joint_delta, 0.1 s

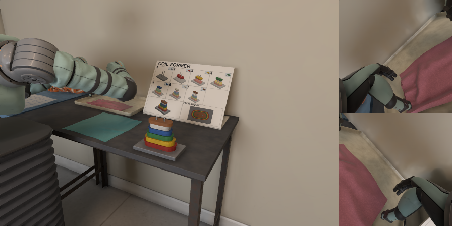R joints 70 33 -48 79 58 -87 78, 664 -101 62, 4 0 -100, 100 1 4, 52, tips 13 7 105, 18 71 105, 3 72 105. L joints 57 17 -21 85 44 -109 76, 640 118 62, 0 0 -100, -99 -15 0, 64, tips 13 -1 104, 18 -78 105, 4 -78 105. Torso joints 186. Base. Camera -290 -825 407, 85 41 -34, 45 -89 3

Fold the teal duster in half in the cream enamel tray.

R499501500502500499501501t500499500i500502500m500502500 L500499501499501498501501t500501500i500500500m500500500 B500500500
